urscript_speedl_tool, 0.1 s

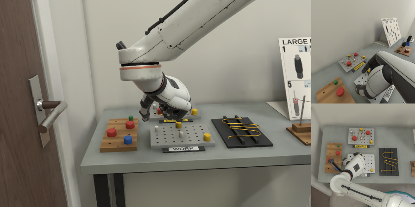R -8 299 753, -30 81 50, 85 0 52, 30, tips 21 31 177, 21 102 179, 9 62 103, -14 57 93, -30 55 84. Camera 1196, -1 33 94, 100 3 0

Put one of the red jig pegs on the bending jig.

speedl(in_tool([0.149, -0.117, 0.115, 0.19, 0.00, -0.24]), a=5)
rq_move(199)
set_thumb([0.000, 0.000, 0.000])
set_index([0.000, 0.000, 0.000])
set_middle([0.000, 0.000, 0.000])
set_ring([0.000, 0.000, 0.000])
set_little([0.000, 0.000, 0.000])
